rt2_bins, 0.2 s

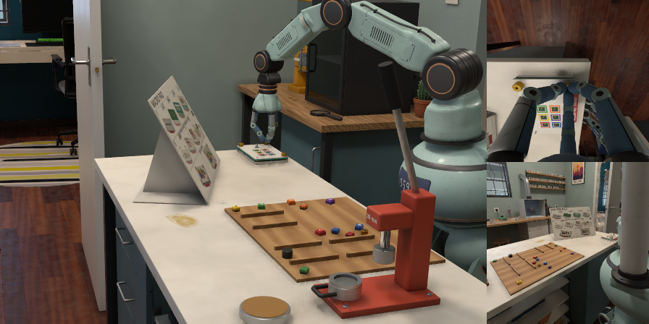R 264 -577 44, 0 0 -100, -87 49 0, 4, tips 0 -11 146, 8 4 147, -8 6 147. Base. Camera 1094 1587 590, -32 -91 -26, -95 32 2

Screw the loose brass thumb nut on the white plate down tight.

0 128 128 128 127 129 62 243 128 128 128 128 128 128 128 128 128 128 128 128
